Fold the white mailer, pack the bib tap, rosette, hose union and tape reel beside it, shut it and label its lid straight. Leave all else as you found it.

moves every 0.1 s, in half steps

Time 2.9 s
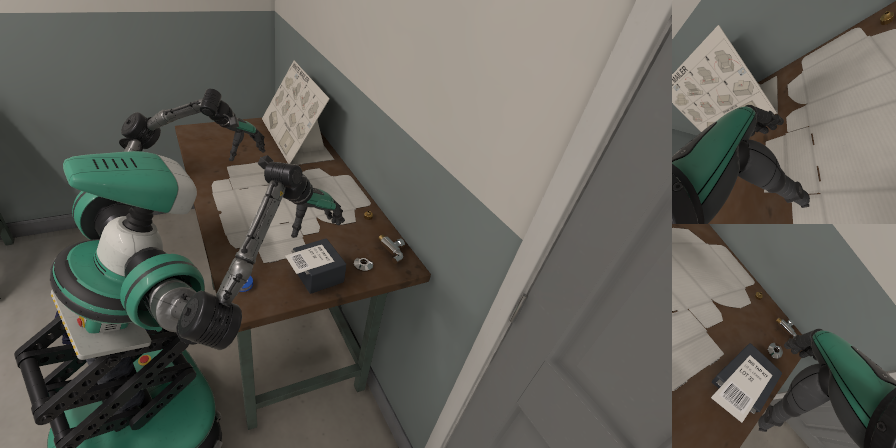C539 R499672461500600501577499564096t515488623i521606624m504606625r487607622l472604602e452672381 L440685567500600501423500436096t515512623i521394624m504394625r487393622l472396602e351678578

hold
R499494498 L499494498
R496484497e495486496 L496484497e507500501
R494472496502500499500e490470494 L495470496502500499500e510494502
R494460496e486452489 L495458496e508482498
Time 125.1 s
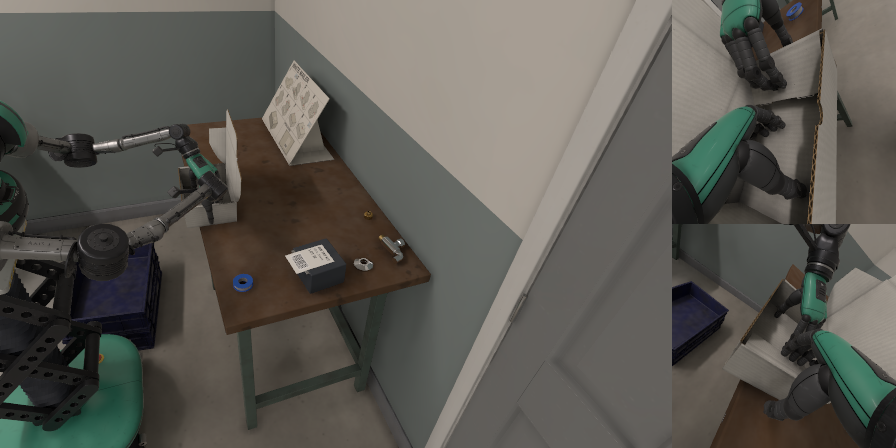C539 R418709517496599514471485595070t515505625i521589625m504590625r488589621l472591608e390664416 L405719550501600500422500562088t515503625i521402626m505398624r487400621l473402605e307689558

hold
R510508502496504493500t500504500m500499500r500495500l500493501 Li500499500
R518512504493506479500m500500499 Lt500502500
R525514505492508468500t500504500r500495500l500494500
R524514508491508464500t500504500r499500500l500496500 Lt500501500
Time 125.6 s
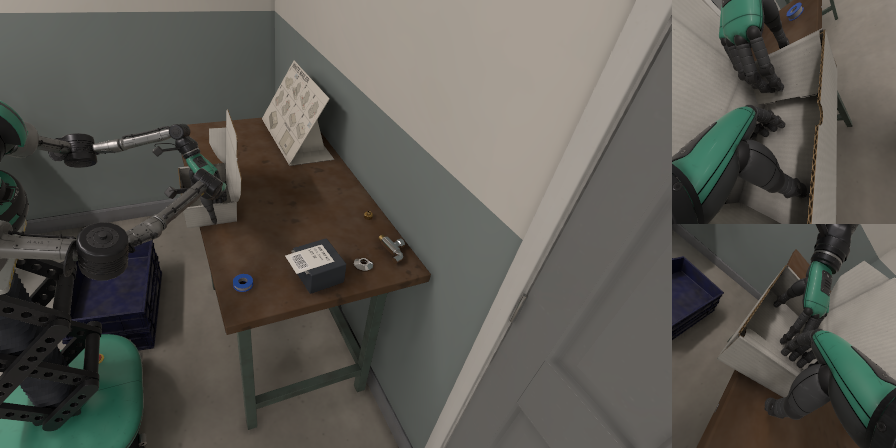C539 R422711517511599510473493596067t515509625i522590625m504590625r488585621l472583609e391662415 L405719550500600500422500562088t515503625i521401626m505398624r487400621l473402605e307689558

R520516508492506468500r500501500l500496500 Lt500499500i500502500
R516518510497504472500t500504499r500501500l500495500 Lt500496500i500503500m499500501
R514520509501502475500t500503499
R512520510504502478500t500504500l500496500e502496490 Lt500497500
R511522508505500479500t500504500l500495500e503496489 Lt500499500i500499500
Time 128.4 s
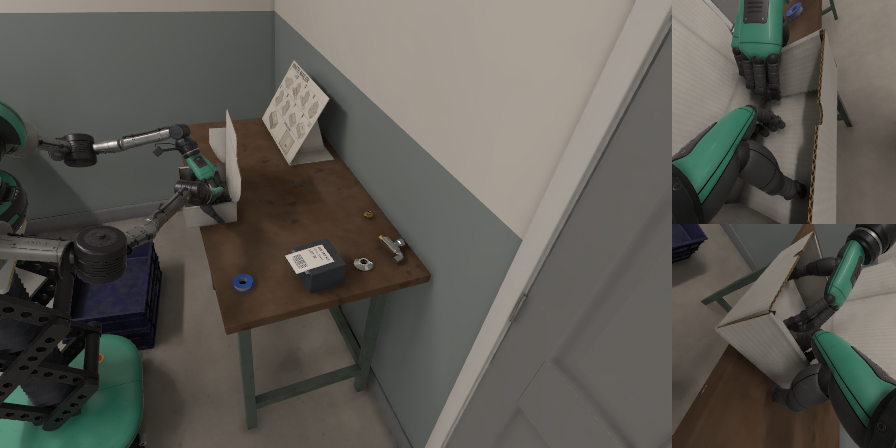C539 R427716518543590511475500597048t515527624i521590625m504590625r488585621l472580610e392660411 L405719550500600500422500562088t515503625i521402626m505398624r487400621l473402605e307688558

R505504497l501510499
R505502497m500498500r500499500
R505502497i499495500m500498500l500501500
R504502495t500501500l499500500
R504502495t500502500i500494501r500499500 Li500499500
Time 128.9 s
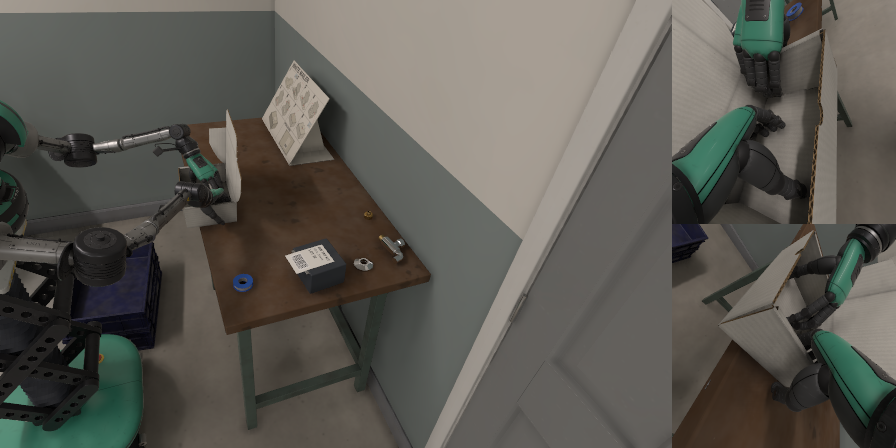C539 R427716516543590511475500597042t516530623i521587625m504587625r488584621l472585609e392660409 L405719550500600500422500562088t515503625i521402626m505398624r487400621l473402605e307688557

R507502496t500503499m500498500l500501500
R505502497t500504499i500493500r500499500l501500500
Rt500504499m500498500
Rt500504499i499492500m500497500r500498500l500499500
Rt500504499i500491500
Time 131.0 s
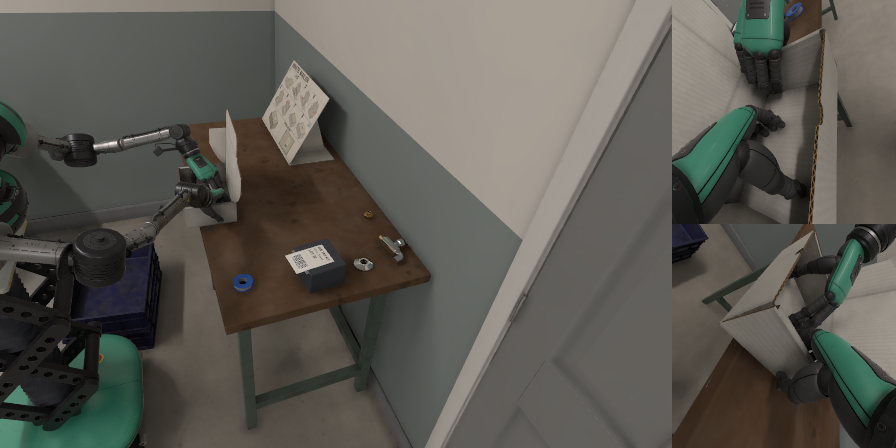C539 R427716516543590511475500597019t517547619i521581625m504580625r487579621l473582609e392660409 L405719550500600500422500562089t515503625i521401626m505398624r487400621l473402605e307688557

Rt502514493i499482497m500492498r500496500
Rt502515492i499482496m500492498r500496500
Rt502516492i500482497m500492499r500495500l499499500
Rt502516492i500484497
Rt502516492i500485497m500494499r501495499l500499500
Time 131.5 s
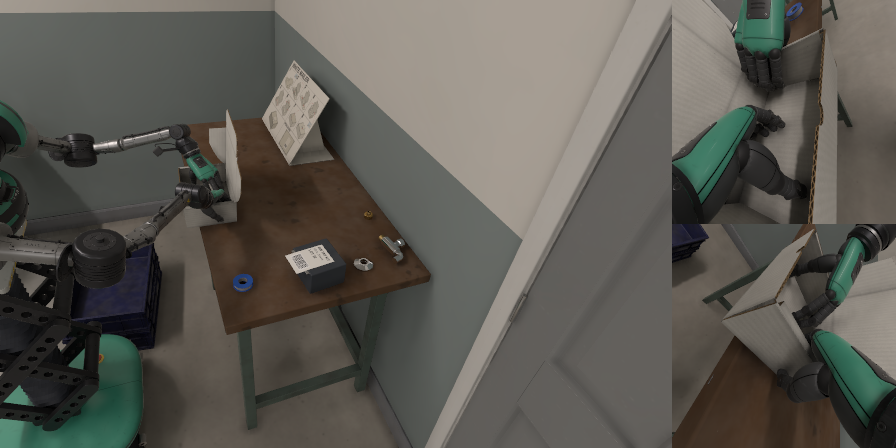C539 R428717515543590511475500597008t517551618i521572625m504574624r487574621l472581609e392660408 L405719550500600500422500562089t515504625i521401626m505399624r487400621l473402605e307688557

Rt502516492m500495499r501495499l500499500
Ri499488497m500495499r500496500
Rt502516492i499487497r500497500l500499500
Rt502517491m500495499l500499500
R503500505r500496499
Rt502518490i500487497m501494499l500499500
Rm501494498l500499500
Ri500486496
Rm500494498l500499500
hold
R502502504l500499500
Rl500499500
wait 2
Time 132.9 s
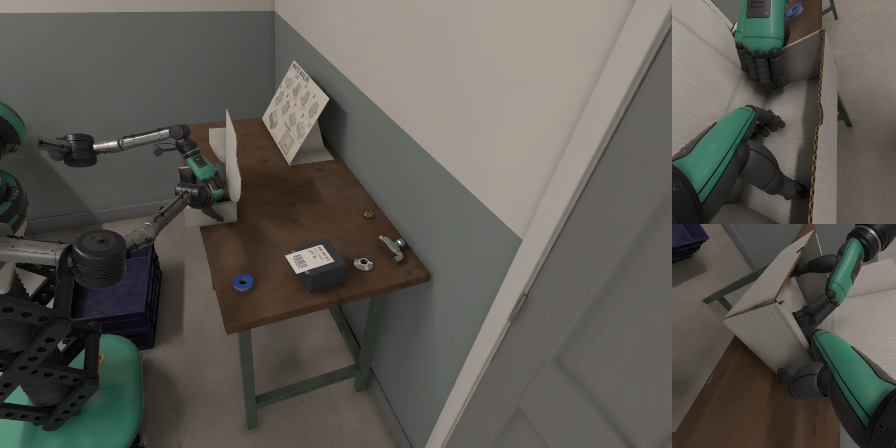C539 R428716515543590511475500597005t517552619i521570625m504572624r488573621l473577609e392660408 L405719550500600500422500562089t515504625i521401626m505399624r487400621l473402605e307688557

R502504504502500495500t501513493i499489497m500495498l500499500
R500510504504500482500t501510495i499491498m500496499r500497499
R499516503506502472500t500508496i499492498m500497499
R499522503507502470500t500507497i500493498r500498500
R502528504508500471500i500494499m500498499
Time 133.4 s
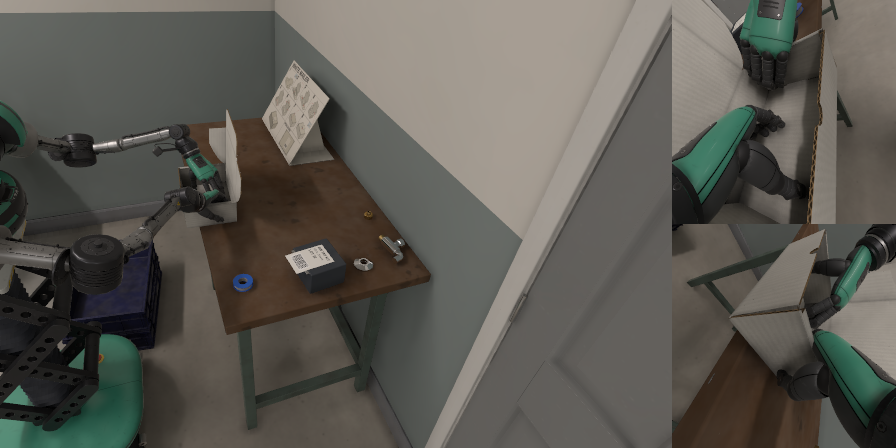C539 R427717515556582514476500597006t516550620i521569625m504571624r487572621l473577609e392661405 L405719550501600500422500562089t514503625i521401626m504398624r487400621l473402605e307688557

R503530501506498472500i500496499r500499500
R503534501504498478500t501508497i499494499m500499500r500498500
R504536500502498483500
Rr500498500
Rt500510496i500495499m500499500r500498500
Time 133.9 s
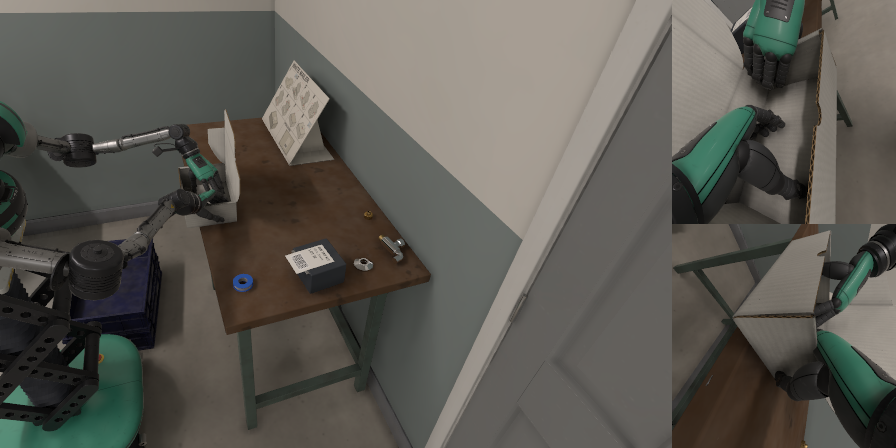C539 R427716516564575517476498597007t517547622i521567624m504570624r487570622l473577609e391664404 L405719550501600500422500562089t514503625i521401625m504398624r487400621l473402605e307688557

hold
Rr500498499
Rr500497499
hold
R505538497r500498500
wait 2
R507526496
R507516496t501519490i500491497m500497499r501496499l500499500
R508508498t502524487i500487496m500495499
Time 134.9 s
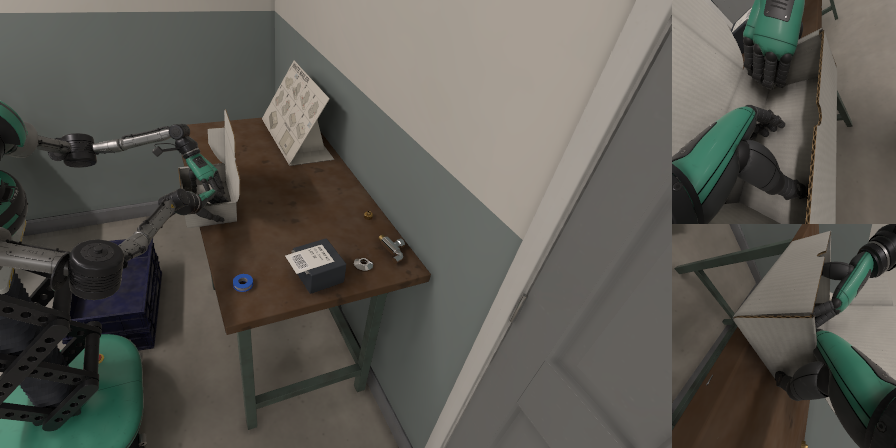C539 R427716516564575516476499597006t517547621i521567625m504569624r487569622l473576609e392664404 L405719550500600500422500562089t514503625i521401625m504398624r487400621l473402605e307688557

R506500499t502525487i499486496l500499500 L496526506
R506498499t502524487r500495499l500499500 L496516505
Ri499485495m500494498 L496504505
Rt501524486l500499500 L497492504
R508500498l500499500 L501482502
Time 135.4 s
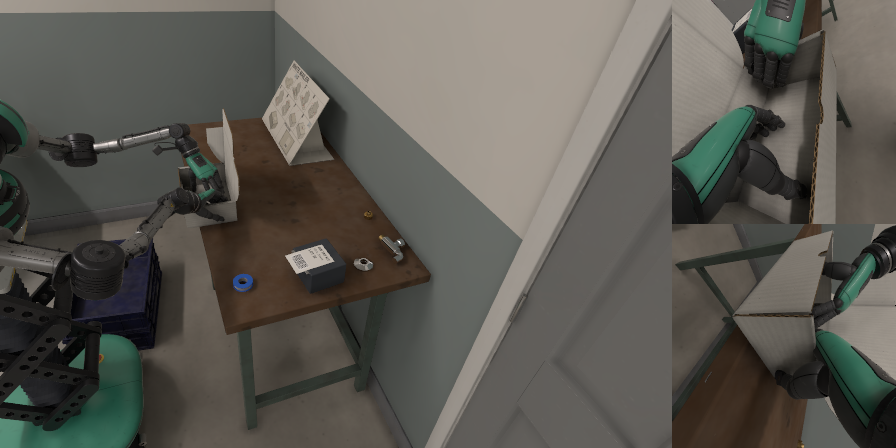C539 R427716516565574516475501597005t518548622i521567625m504568624r488569622l473575609e392664403 L404718550500600500422500562090t515504625i521401625m504396625r487400621l473402605e307688558

R518502491 L512484492t500502500m500505501
R528504481 L524490481501498502500
R533506476501498497500 L527500477m500502500
L518500486
R512506494
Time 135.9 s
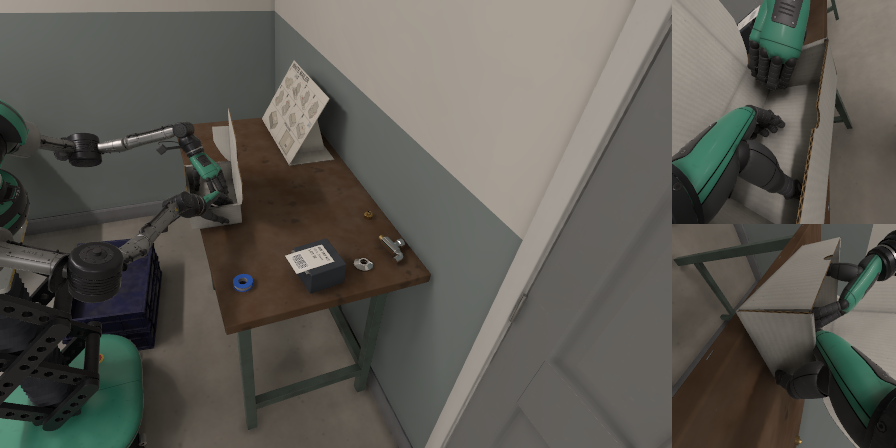C539 R432715513566573518474500597004t518549621i521567625m504568624r488567621l473574609e392663401 L408716547499600500421499561090t515506625i521401625m504400625r487400621l473402605e312687556

hold
Lm500501500
R502500499500500500500 L502500499
Lt501500499
hold
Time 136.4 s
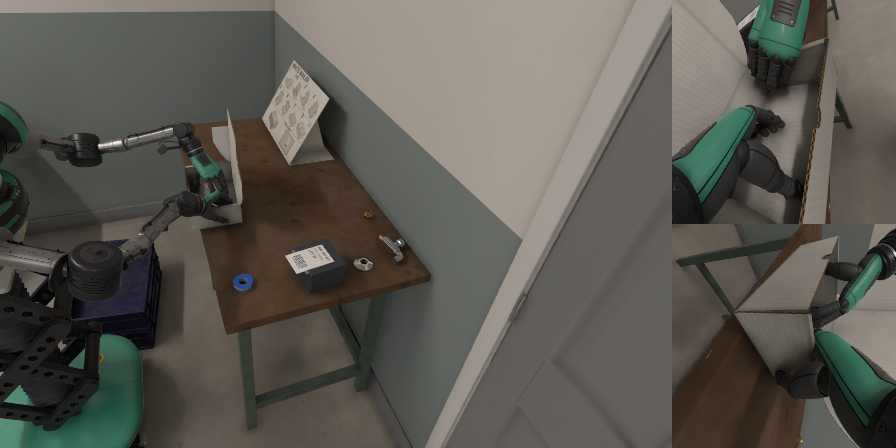C539 R432715513566574517475501597004t518549622i521567625m504568624r488567621l473574609e392662401 L409716547499600500421499561090t515506625i521401625m504401625r487400621l473402605e312687556

L500500500
hold
R510502493 L510500493t499500501
R538506474503496496500 L538498469499498498500
R566506453503494496500 L563498447499496498500
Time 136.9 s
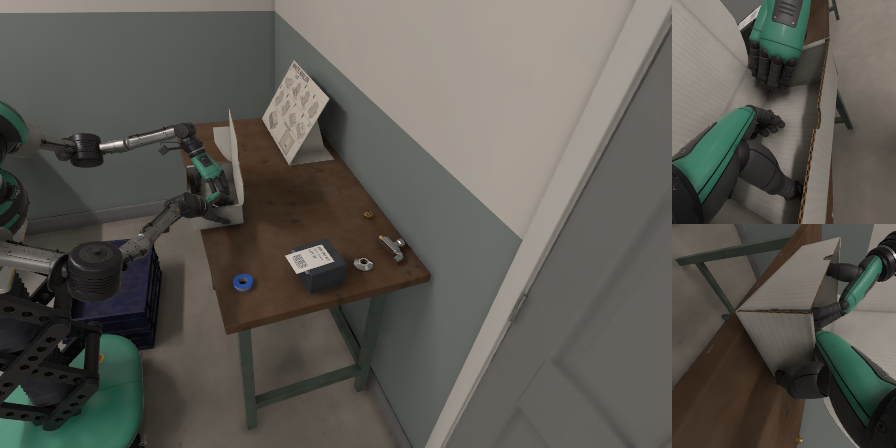C539 R434715511566573518473500596004t518549621i521568625m504568624r488567621l473574609e392662400 L411715545499600500421500561091t515507624i521401625m504401625r487400621l473402605e314687555

R575506445503496496500 L567500443t500499500
R568508454501496497500 L558502452502496499500
R555508463501496497500 L550500461
R551506467500496496500 L543500469499496498500
R546506472t499524486i499483495l500499500 L537500472t501499500
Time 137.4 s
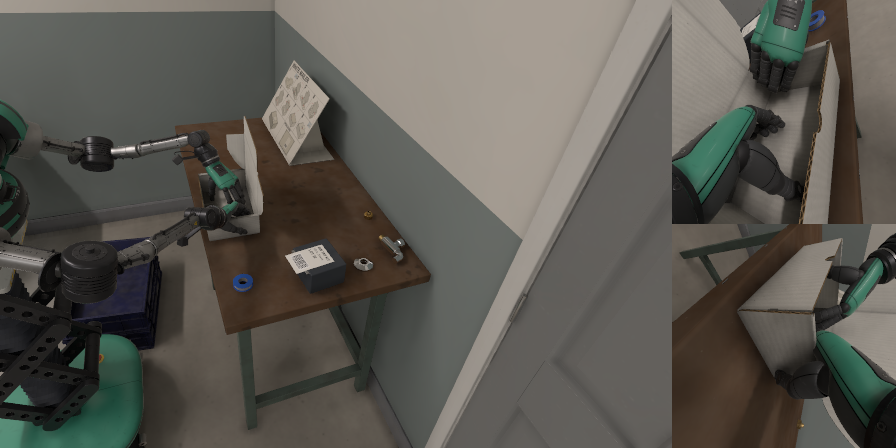C539 R449715501565573520471500596004t518549622i521567625m504568624r488567621l473574609e393657395 L425715533499600500419500559090t515506624i521401625m504401625r487400621l473402605e327684547

R539504475503496496500 L529506478
R524506485 L518516486
R512506494 L507528496
Ri500484495l500499500 L500536500
L498536501m500499500
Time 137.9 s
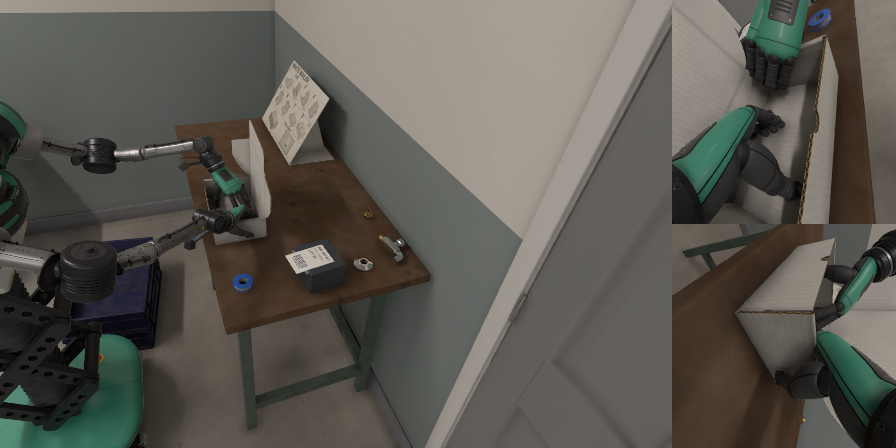C539 R453715498565574520470500596004t518548622i521566625m504567624r488567622l473573609e393656395 L430718530501600499419501558090t516506624i521401625m504401625r487400621l473402605e330684544

L498528501501498502500t499499500
Lm499499501
R503502496505496493500 L497524504
Lm499498502
Lt500497501
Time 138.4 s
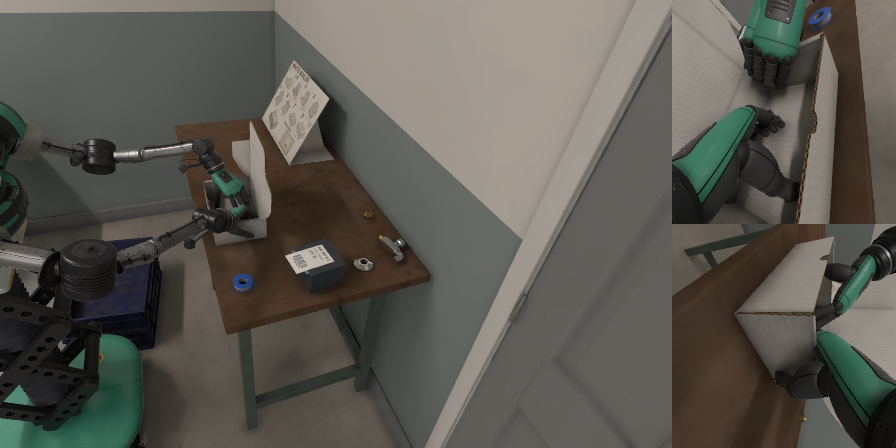C539 R453715498565574519471501596005t518548622i521566625m504568624r488568622l473573609e393656396 L430719530501600499418502558090t515507624i521401625m505402624r487400621l473402605e329685544

Rt499523488i499487496m500496499l500499500
R504504498506496495500t499511495i500494498m500498499r500498500 Lm498497502
R504508498504498495500t500499500i500501500m500500499r500501500l500501500
R501508497504500498500m500501500r500501500l500502500 Lt500497501
R501508497504502498500t500499500i500502500m500502500r500502500l500503500 Lm498497501
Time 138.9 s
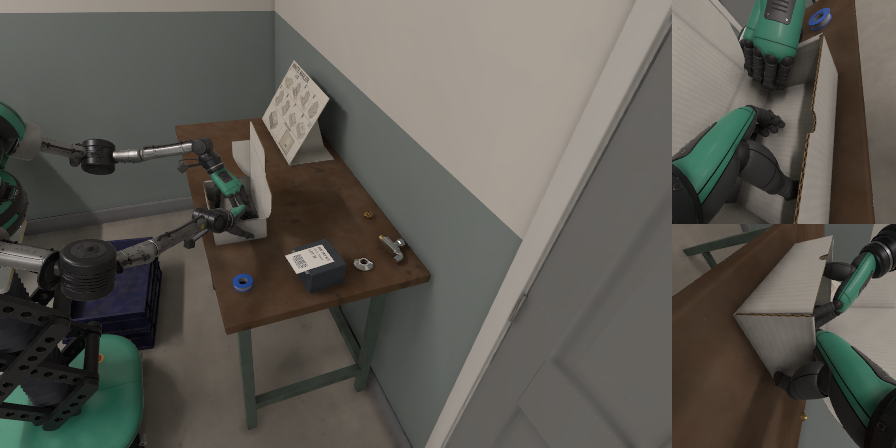C539 R453715498564574518472501596008t518545623i522568625m504569624r488569622l473574609e393656396 L430719530502600499418502558090t515506625i521401625m504402626r487400621l473402605e329685544

R499490498500504509500t499499500i500502500m500502500r500502500l500503500e503486496
R495462498497506520500t500497500i500503500m500504500r500504500l500504500e505472502 Lm498496501
R492440502496510527500t498481501i500509500m500510501r500506500l500509500e504464503
R490434503498514530500t498473502i500514500m500515501r500512500l500514500e502464504 Lt500497500
R490442503501520529500t498471501i499518500m500518501r500516500l500513499
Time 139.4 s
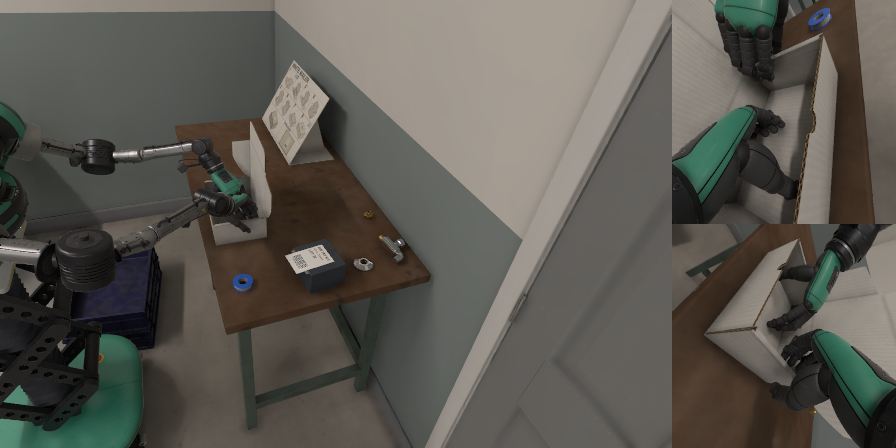C539 R450704497550586511481498598043t516525624i522581625m504583625r488580622l473588609e394650397 L430719530502600499418502558090t515506624i521401625m504402626r487400621l473402605e329685544

R494450501503526528500t499475500i499518500m500518500r500518499l500512497 Lm498495500
R494462501505530527500t499480500i500515500m500516500r500516499l499511495
R496466500505530527500i500508500m500508500r500509500l499508497
R495476498504530525500i500501500m500502500r500502500l499504498 Lt501497501
R496484497504530525500t500498500i500497500m500497500r500497500l500501500 Lt501496501
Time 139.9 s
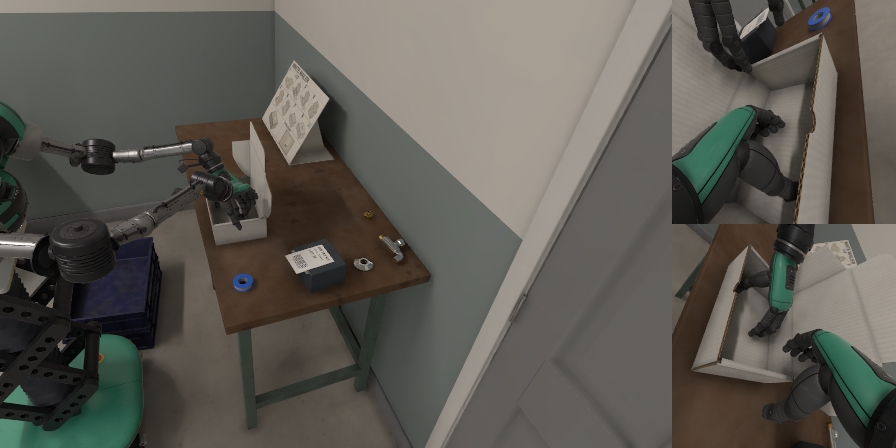C539 R447695496531595505507492599083t515500624i521597625m504600625r487597622l472599605e394644397 L429719530502600499418502558090t514506624i521401625m504401625r487400621l473402605e329685544

R495496491507530523500i500496500m500496500l500498501
R494504483515530520500m500496500l500497501e498490470
R493508477518532518500m500497500l500497501 Lm498495501
R494510476520534517500m500498500
R498510479519534515500
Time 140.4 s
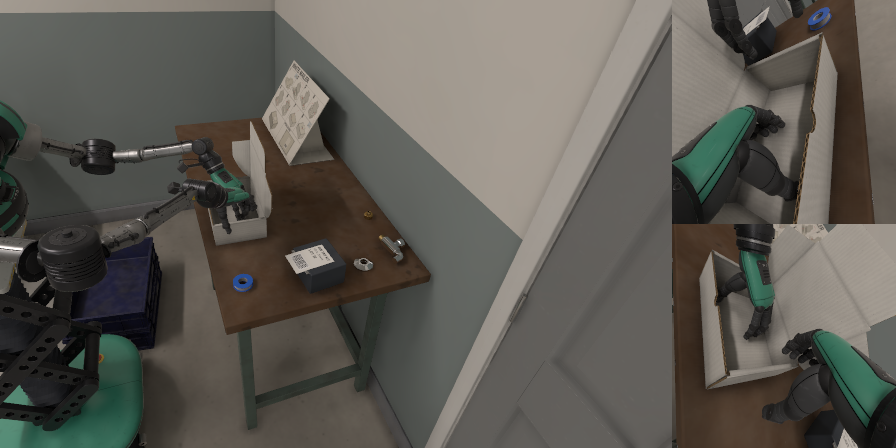C539 R444696492518598512536483592080t515500624i521594625m504595625r488595622l473592608e393642389 L429719530502600499418502558090t515506624i521401625m504401625r487400621l473402605e329685544

R499510480519534515500
R500508482520534517500 Lt502497501
R504508482520534517500
R507508483518532518500
R507508483518532518500
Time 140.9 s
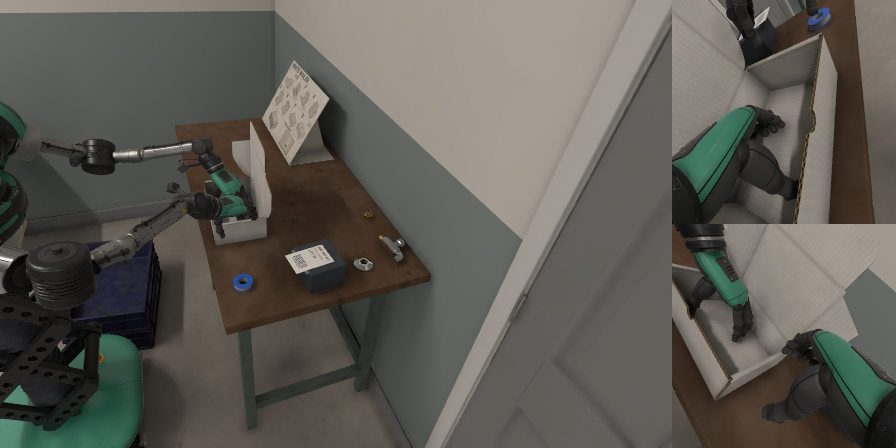C539 R443697487510597523561476576080t515500624i521594625m504594625r488595622l473592608e392644381 L429719530502600499419502558089t515506625i521401625m504401625r487400621l473402605e329685544

R511506483520532517500 Lm498494501
R514506484523528518500
R519502481524522521500e493510477
R527498477526518525500e492506475 Lm498494500
R534494474529516526500e490506476
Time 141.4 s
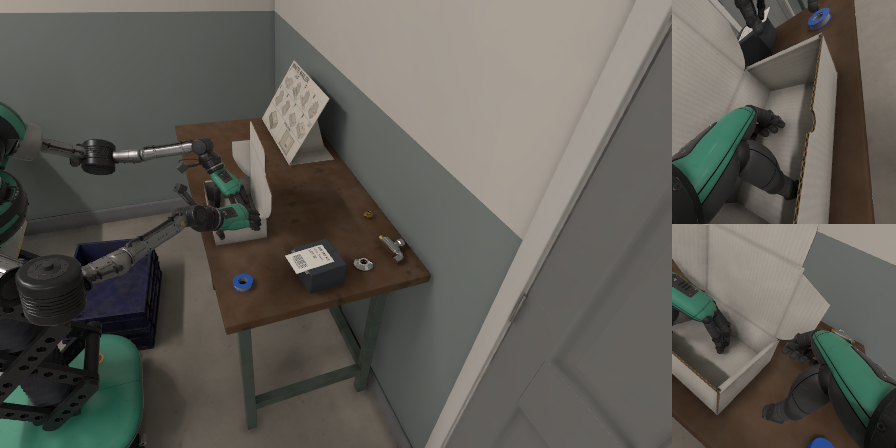C539 R447697482499590543581475553080t515500624i521594625m504594625r488595622l473592608e390647375 L429719530502600499419502558090t515505625i521401625m504400625r487400621l473402605e329685544

R536494475530514527500
R539490475530512527500
R536494477529512526500
R536492483529514526500 Lm500498501
R535496489529514526500 Lm500499501
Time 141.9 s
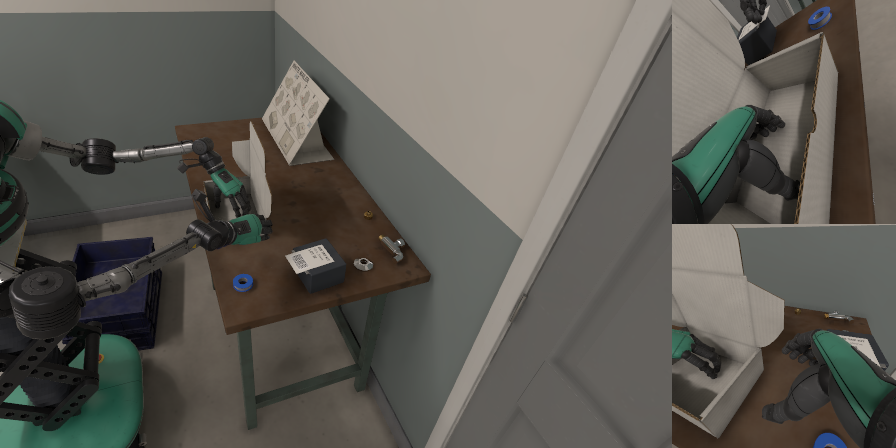C539 R454694477488577563590482539080t515500624i521594625m504594625r488595622l473592608e388651371 L430719530501600499418501558092t515506625i521401625m503398625r487400621l473402605e329685544

R544502507528512528500 Lm500500501
R558506524528512528500
R551506541522510525500 Lt501496500m500501501
R529506552515506517500
R500502556 Lm500502501
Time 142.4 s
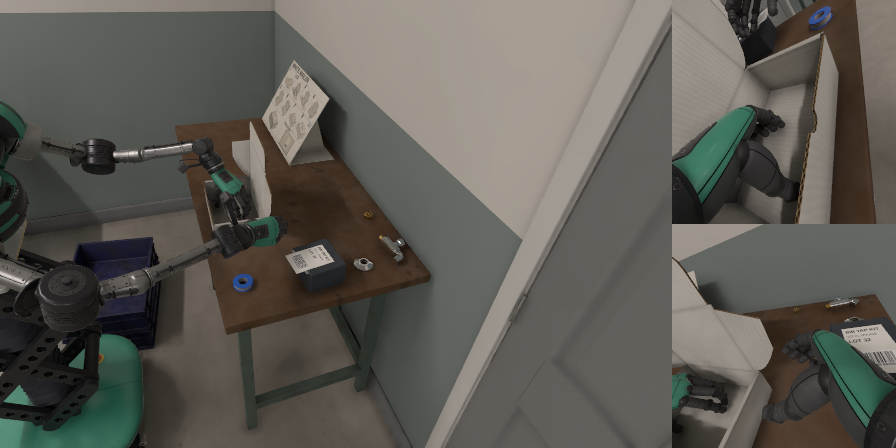C539 R464693485479557579596495529080t515500624i521594625m504594625r488595622l473592608e390660381 L430719530502600499418502558092t516507624i521401625m504398625r487400621l473402605e329685544

R476502553504502503500 Lm500502501
R459500534e504470491 Lt500495501m500503501
R450504512e501462472 Lt500494502
R450502499e499460467 Lm500504502
R449502501498500501500i500499500e497462472 Lm501504502
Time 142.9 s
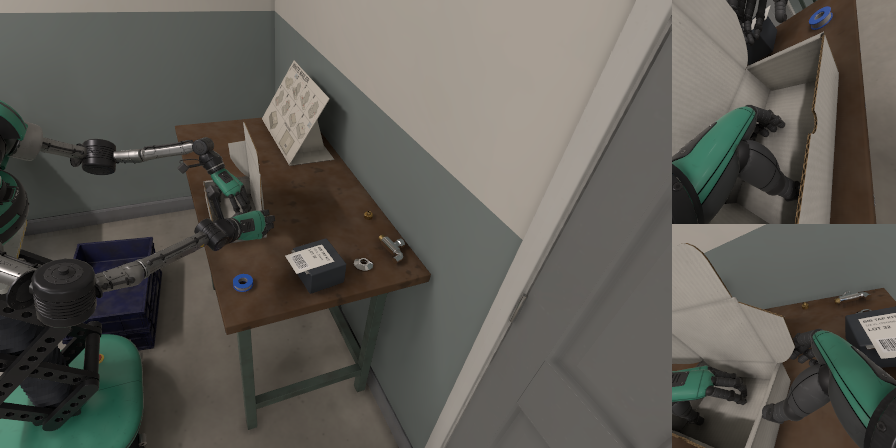C539 R453693490480557580596495528081t515500624i521597625m504594625r488595622l473592608e390654379 L430719530502600499418502558092t515507624i521401625m504399625r487400621l473402605e329685544

R451502514e497466486 Lm501504502
R454502528i501496501e502484499 Lt500493501m501505501
R460500541i501494501
R470502551i502494501
R487500531 Lm501506502
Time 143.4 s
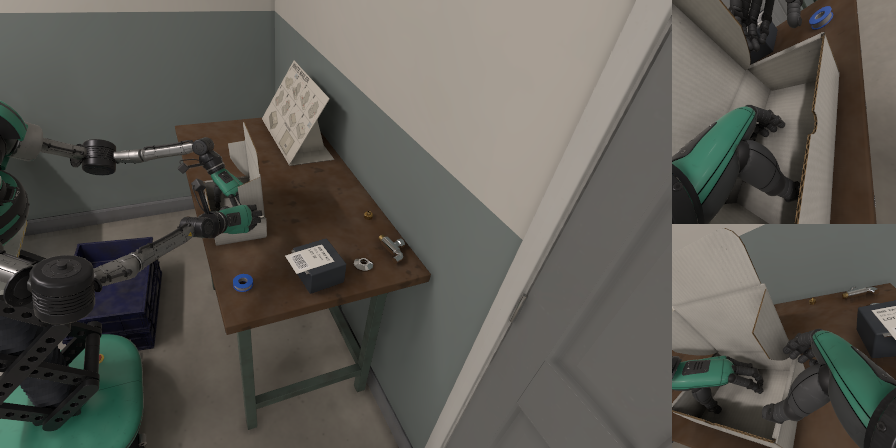C539 R444693496480557580596495527081t515500624i520596625m504594625r488595622l473592608e391651379 L430719530502600499418502557092t515507624i521401625m504399625r487400621l473402605e329685544

R499500503i502495501
R519502472499498498500i502496501 L496510502t500492502
R535504459498498496500 L496492502t499492502m500507502
R540502455490494489500 L497468504m501508501
R528502454482490478500i500502500e493488481 L497444504t499499500
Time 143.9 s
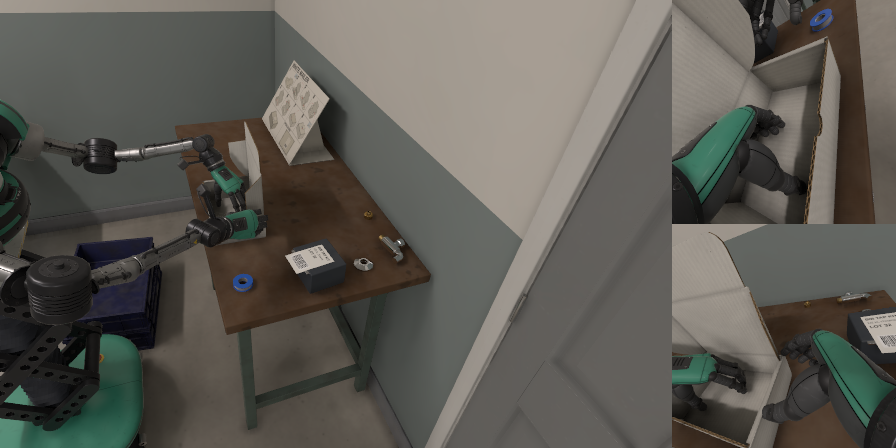C539 R450694490481561577595492530078t515500624i522590626m504594625r488595622l473592608e390649377 L430715531500600499418500557081t515499626i521401625m505405627r487400621l473402605e329685545

R503498453476488472500i499503499 L493422504t500505499m500498499
R486496451475488468500 L486410507t500506499m499496499
R482500464482492478500 L481406512m499496499
R492500484490496489500i500501500 L483406515t500502499
L489432513
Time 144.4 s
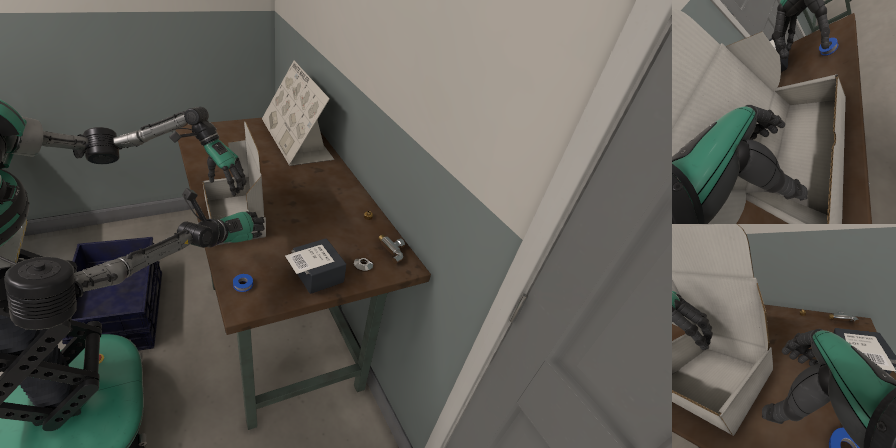C539 R448694481489575566590480538079t515500624i521593625m504594625r488595622l473592608e388645371 L426695532500600500418500557089t515505625i521401625m504401626r487400621l473402605e331677548

L495468507
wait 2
R499500498
hold
L499500498
L497498499
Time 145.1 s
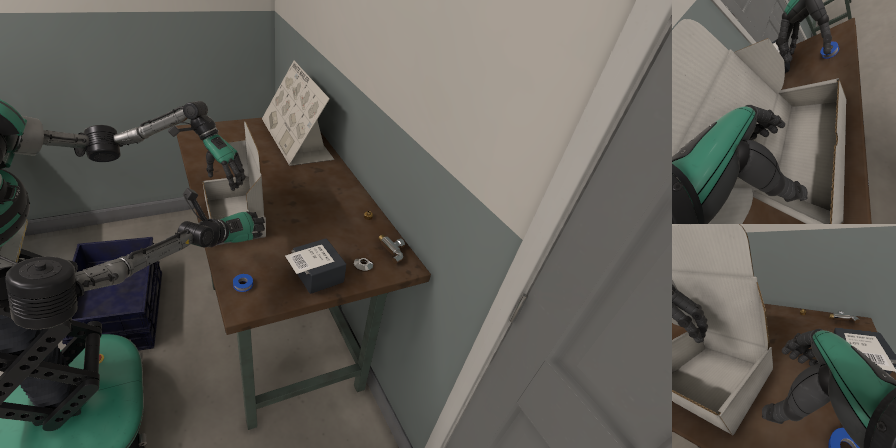C539 R448694481488575565590480539080t515500624i521594625m504594625r488595622l473592608e388644371 L426691533500600499418500557089t515505624i521401625m504401625r487400621l473402605e331676549

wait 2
L499500498
hold
Rt500501500i500498500m500499500r500499500l499502499
R502506490493492495500t500503500r500498500
R504514478484480490500t500501500i500499500r500499500
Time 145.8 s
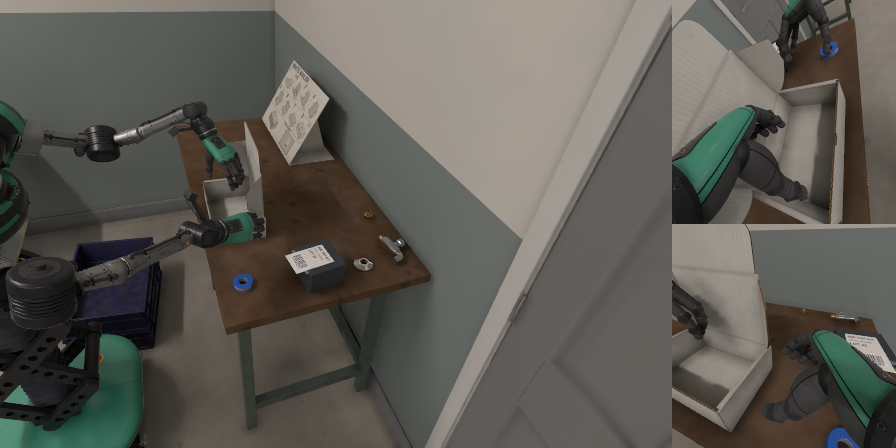C539 R449695480488577562588480542077t515502624i521592625m504594625r488594622l473591609e388644371 L425691533500600499418500557089t515505624i521401625m504401625r487400621l473402605e331676549

R508520467477472485500m500498500r500499500
R507522465474470484500r500499500l499503499
R509522466474470484500i500499500
R509522466476472483500
R508522467476472483500
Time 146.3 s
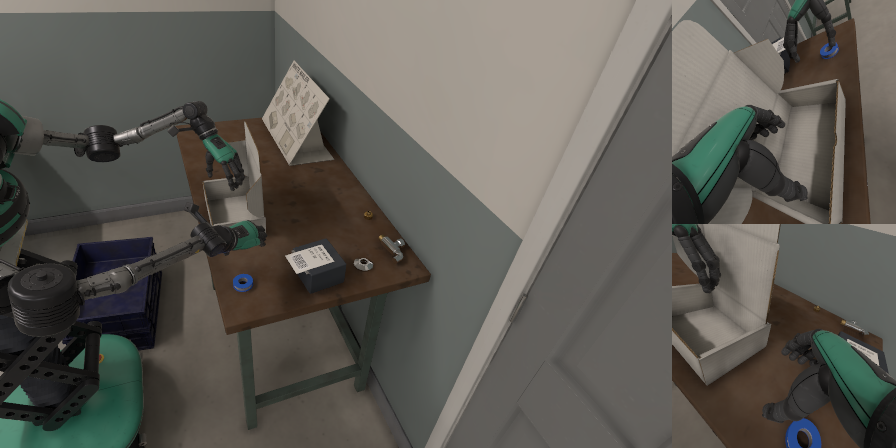C539 R451701470486590541572481567076t515501624i521592625m504592625r488593622l473592608e388649370 L425691533500600499418500557089t515505624i521401625m504401625r487400621l473402605e331676549

R507524465473470482500
R508522467474470484500
R508524467474472484500t500501500
R507524465474472484500
R507524465474472484500
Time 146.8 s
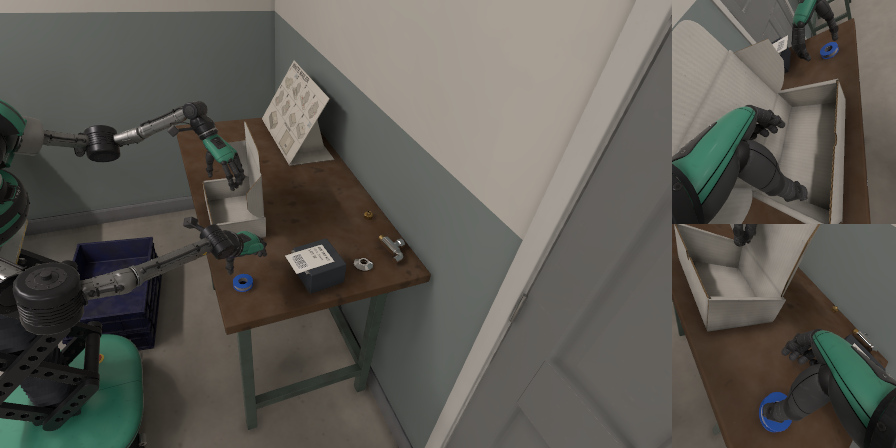C539 R453707462492598519553488584075t515502624i521592625m504592625r488593622l473593608e388650372 L425691533500600499418500557089t515505624i521401625m504401625r487400621l473402605e331676549

R507522465474470484500
R506522468474472484500
R505516475482480487500
R501508488492490493500
hold
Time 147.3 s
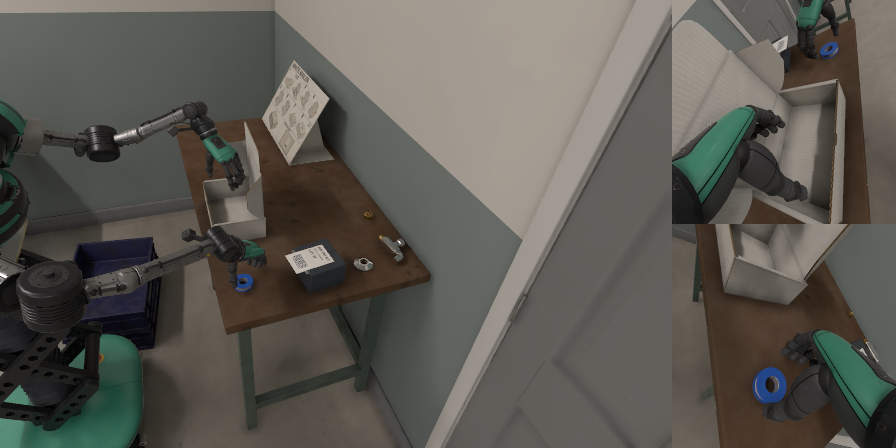C539 R454712454501600501535499594075t515502624i521592625m504592625r488593622l473593608e389650373 L425691533500600499418500557089t515505624i521401625m504401625r487400621l473402605e331676549

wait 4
R498498501
R497496499
hold
hold
hold
R500502500
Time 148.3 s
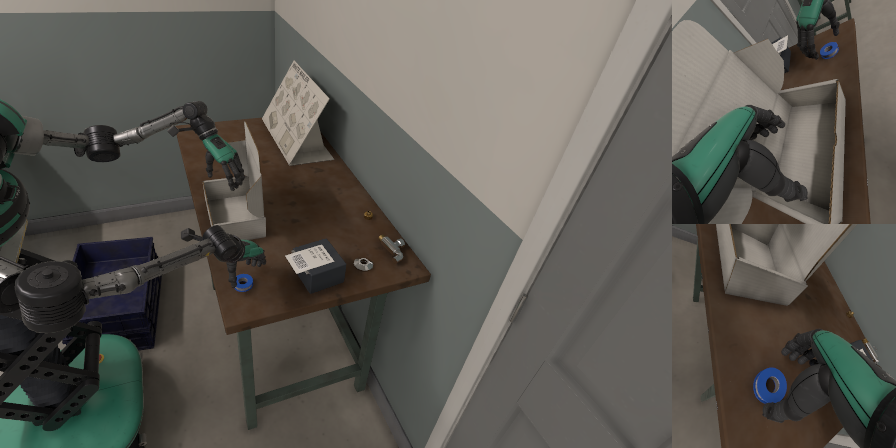C539 R454712454501600501535499594075t515502624i521592625m504592625r488593622l473593608e389650373 L425691533500600499418500557089t515505624i521401625m504401625r487400621l473402605e331676549

R500506500
R497510499
R497510499
R498510496
R499512498e501496502
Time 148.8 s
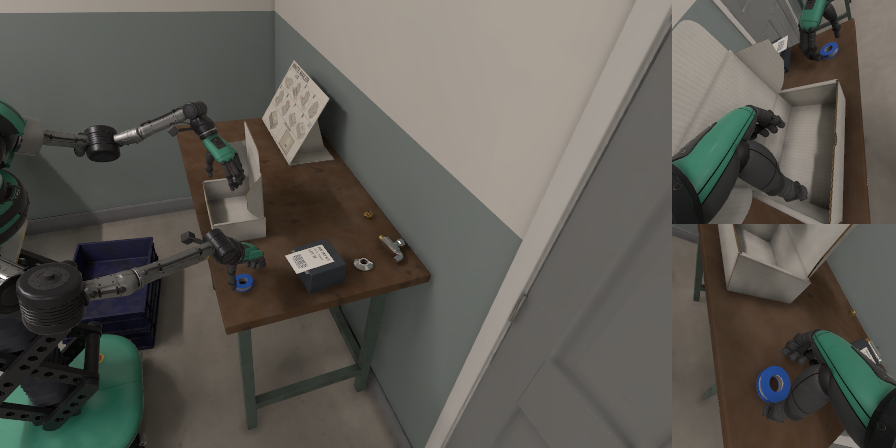C539 R454714454501600501535499594075t515502624i521592625m504592625r488593622l473593608e388651373 L425691533500600499418500557089t515505624i521401625m504401625r487400621l473402605e331676549

R499512498e501498502
R497510499
R498512496
R499512498
R500512500
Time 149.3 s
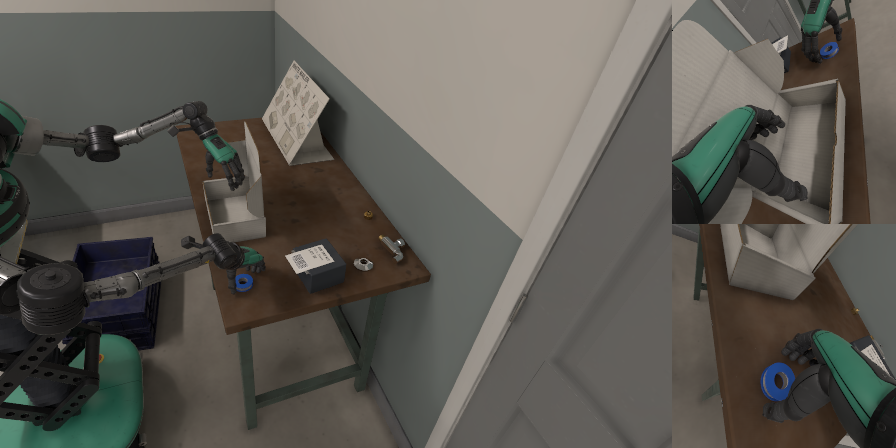C539 R453717454501600501535499594075t515502624i521592625m504592625r488593622l473593608e388651373 L425691533500600499418500557089t515505624i521401625m504401625r487400621l473402605e331676549

R498512501
R500512500
R500512500
R499498498
R499498498
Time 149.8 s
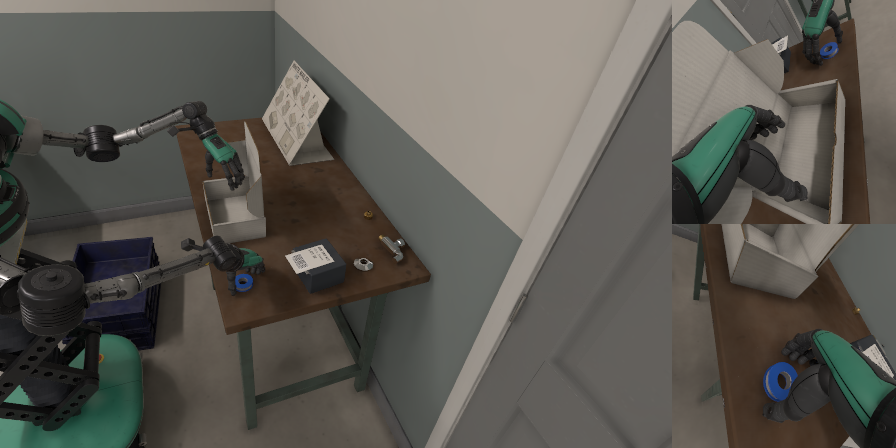C539 R453719454501600501535499594075t515502624i521592625m504592625r488593622l473593608e388652373 L425691533500600499418500557089t515505624i521401625m504401625r487400621l473402605e331676549

hold
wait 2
Rm500501500
Rt500502500i500497500m500498500r500498500l500497501
Rt500505500i500494500m500495500r500495500l500495501
Rt500505500r500495500l500495501
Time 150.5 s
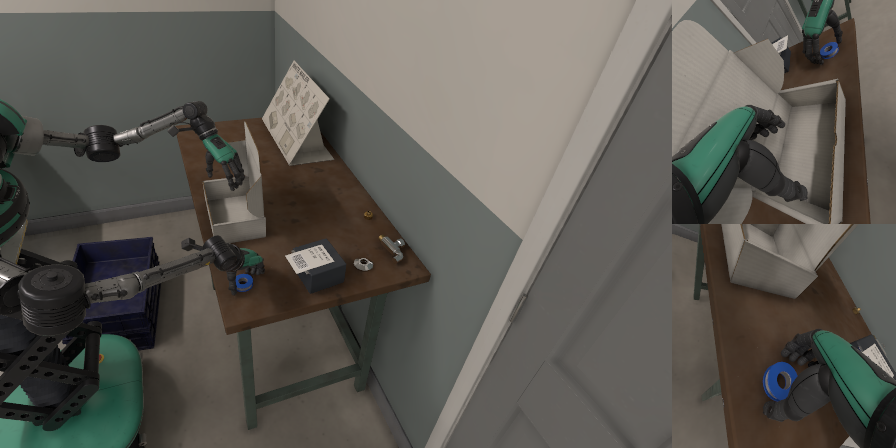C539 R453719454501600501535499594068t515505624i521587625m504589625r488589622l473586610e388652373 L425691533500600499418500557089t515505624i521401625m504401625r487400621l473402605e331676549

Rt500505500i500495500m500495500r500495500l499498500
Rt500505500i500495500m500495500r500495500l499501499
Rt500505500i500495500m500495500r500495500l499503498
Rt500505500i500495500m500495500r500495500l499503498
Rt500504500i500495500m500495500r500495500l499503498
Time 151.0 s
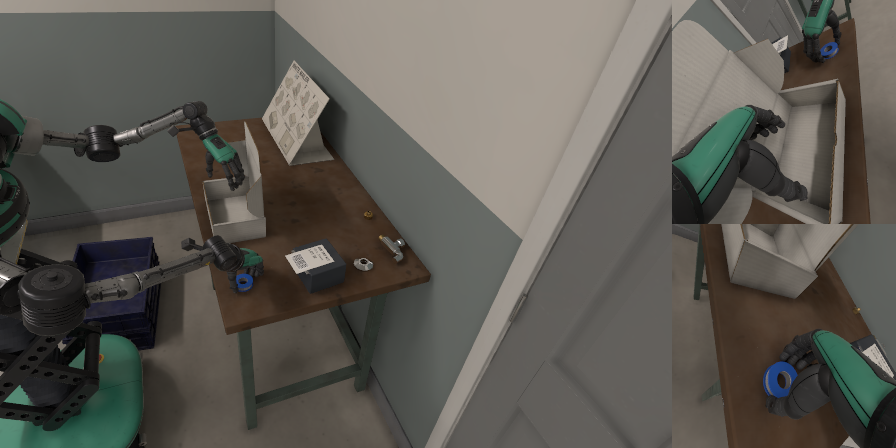C539 R453719454501600501535499594054t515512624i521580625m504581625r488582622l473583611e388652373 L425691533500600499418500557089t515505624i521401625m504401625r487400621l473402605e331676549

Rt500504500i500495500m500495500r500495500l499507498
Rt500504500i500495500m500495500r500495500l499508498
Rt500504500i500495500m500495500r500495500
Rt500504500i500495500m500495500r500495500
Rt500499500i500495500m500499500r500495500
